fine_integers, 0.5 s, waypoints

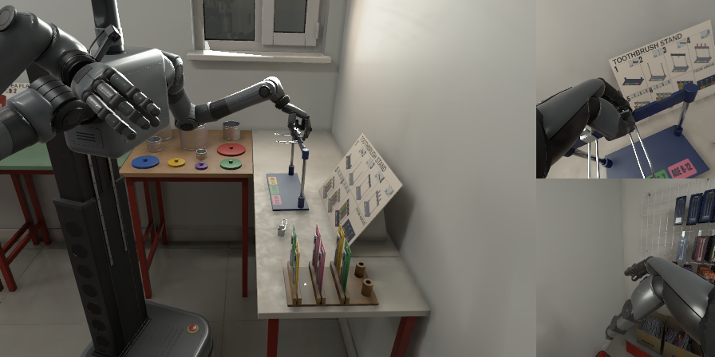R 393 -375 577, 75 11 -65, 45 -80 39, 96, tips 17 -13 122, 29 106 123, 6 107 125, -18 107 121. L 480 470 245, 15 -30 -94, -93 -36 -4, 12, tips 17 -31 123, 25 -60 125, 6 -60 124, -14 -43 56. Base. Camera 723 -864 772, -23 85 -47, 96 28 3
39282,-37517,57733,25629,9001,12190,9600,1684,-1269,12194,2906,10595,12350,560,10699,12462,-1797,10678,12108,47973,46974,24461,24270,-16672,4509,1238,1702,-3126,12323,2470,-6029,12464,560,-5999,12449,-1359,-4314,5607,0,0,0

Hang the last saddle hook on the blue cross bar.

39276,-37520,57732,25629,9001,12191,9600,1682,-1267,12195,2905,10594,12350,560,10697,12462,-1797,10676,12109,47954,46973,27292,24270,-16670,4510,2950,1701,-2396,12326,2570,-6929,12464,560,-6999,12449,-1339,-4097,6554,2,0,0
